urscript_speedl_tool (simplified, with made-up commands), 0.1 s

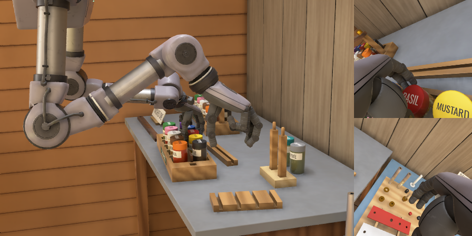R 110 319 1076, 0 100 0, 100 0 9, 63, tips 14 8 124, 24 85 125, 5 85 126, -11 40 66, -27 38 59. L 41 493 1748, 0 100 1, -61 1 -79, 62, tips 15 -8 124, 24 -85 125, 5 -85 126, -11 -40 63, -27 -37 57. Base. Camera 588, -1 24 97, 100 3 0

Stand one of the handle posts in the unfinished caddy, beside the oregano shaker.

right: speedl(in_tool([0.000, 0.000, 0.000, 0.00, 0.00, 0.00]), a=5)
right: rq_move(87)
right: set_thumb([0.000, 0.000, 0.000])
right: set_index([0.000, 0.000, 0.000])
right: set_middle([0.000, 0.000, 0.000])
right: set_ring([0.000, 0.000, 0.000])
right: set_little([0.000, 0.000, 0.000])
left: speedl(in_tool([0.000, 0.000, -0.017, 0.00, 0.00, 0.00]), a=5)
left: rq_move(88)
left: set_thumb([0.000, 0.000, 0.000])
left: set_index([0.000, 0.000, 0.000])
left: set_middle([0.000, 0.000, 0.000])
left: set_ring([0.000, 0.000, 0.000])
left: set_little([0.000, 0.000, 0.000])
set_base([0.000, 0.000, 0.00])
